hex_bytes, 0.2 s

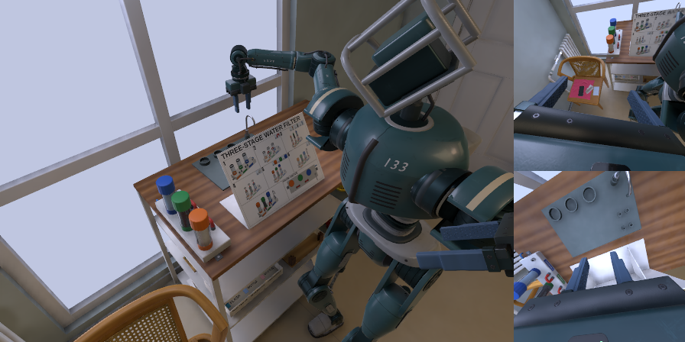R -84 591 1111, -1 100 0, 87 1 50, 40. L 243 367 262, -70 60 39, 67 38 63, 110. Base. Camera 882, -3 64 77, 100 4 0

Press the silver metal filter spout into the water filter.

9EC9598A481080C73DA35800800800800800800000800800800
